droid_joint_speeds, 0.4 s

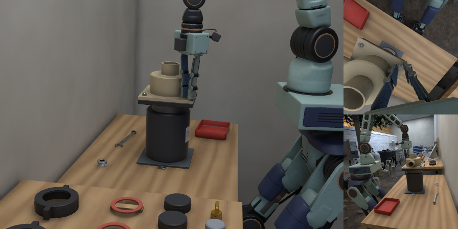R joints -18 12 -16 124 5 44 144, 404 20 248, 0 0 -100, -58 82 0, 20. Torso joints 353. Camera 507 1360 571, -4 -96 -28, -100 3 4

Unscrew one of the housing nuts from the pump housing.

[0.00, 0.00, 0.00, 0.00, 0.00, 0.00, 0.03, 1.00, 0.000]
